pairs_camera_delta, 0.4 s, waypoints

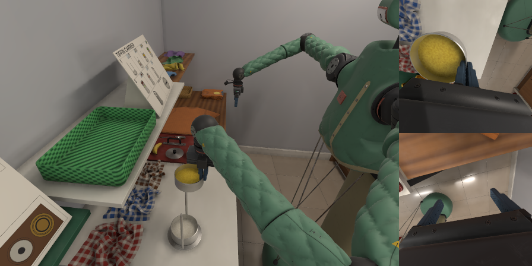R 270 -234 1603, -2 84 54, 12 -53 84, 110. L 14 160 789, -2 84 55, 98 12 -15, 4. Base. Camera 827, 2 -84 -54

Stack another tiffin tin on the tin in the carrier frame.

R: position x=+0 y=+0 z=+1 | L: position x=-16 y=+37 z=-57 rotation rx=-0.1 ry=-3.9 rz=-2.0 grip=-3 | base forward=+0 left=+0 turn_left=+0.0
